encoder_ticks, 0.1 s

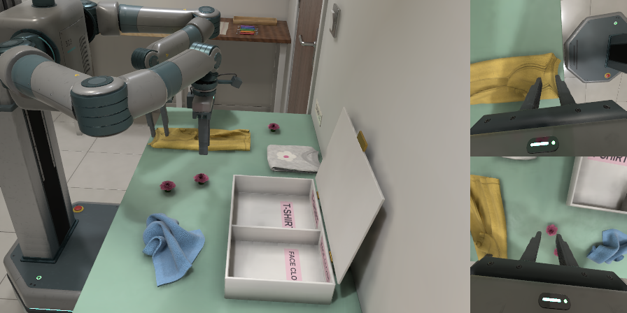R joints 98 47 -93 114 -84 90 -112, 550 -231 123, 0 0 -100, -1 -100 0, 39. L joints 90 12 -101 135 76 -86 37, 370 2 27, 11 0 -99, -99 -4 -11, 36. Torso joints 606. Base. Camera 659 -1222 723, -2 84 -54, 100 4 4
3160,2578,985,3344,1088,3069,768,39,3071,2185,900,3588,2918,1069,2464,36,606,0,0,2048

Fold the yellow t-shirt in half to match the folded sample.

3160,2578,985,3345,1088,3069,768,39,3058,2186,886,3582,2898,1072,2461,36,606,0,0,2048
